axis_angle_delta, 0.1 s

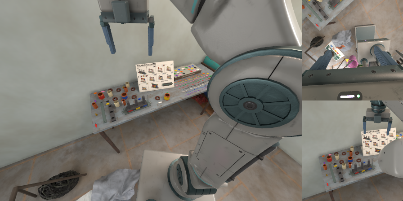R 323 253 676, 0 0 -100, 0 -100 0, 110. Base. Head 6 49. Camera 0 158 810, 66 7 -75, 10 -99 0

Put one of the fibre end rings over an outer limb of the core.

position: 0.1 0.1 0.0; rotation: -0.62 0.79 0.06 0.1
base: 1.1 0.0 0.7
head: 0.2 0.0
